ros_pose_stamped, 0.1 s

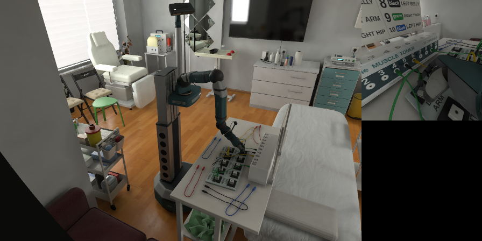R 608 -202 907, 68 28 -68, 37 -93 -2, 2, tips 18 35 106, 18 58 107, 6 45 62. Base. Camera 770 -1611 1915, -37 79 -49, 91 41 -3
pose: {position: {x: 0.6083, y: -0.2015, z: 0.9068}, orientation: {x: -0.902, y: -0.166, z: -0.391, w: 0.084}}
gripper: {position: 0.0016}
thumb: {thumb_x: 0.0185, thumb_y: 0.0352, thumb_z: 0.1062}
index: {index_x: 0.0183, index_y: 0.0581, index_z: 0.1073}
middle: {middle_x: 0.0065, middle_y: 0.0454, middle_z: 0.0624}
base: {forward: 0.0000, left: 0.0000, turn_left: 0.000}

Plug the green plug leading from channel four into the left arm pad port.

pose: {position: {x: 0.6075, y: -0.2005, z: 0.9002}, orientation: {x: -0.902, y: -0.166, z: -0.390, w: 0.085}}
gripper: {position: 0.0000}
thumb: {thumb_x: 0.0185, thumb_y: 0.0417, thumb_z: 0.1032}
index: {index_x: 0.0198, index_y: 0.0521, index_z: 0.1043}
middle: {middle_x: 0.0065, middle_y: 0.0454, middle_z: 0.0623}
base: {forward: 0.0001, left: 0.0000, turn_left: 0.000}
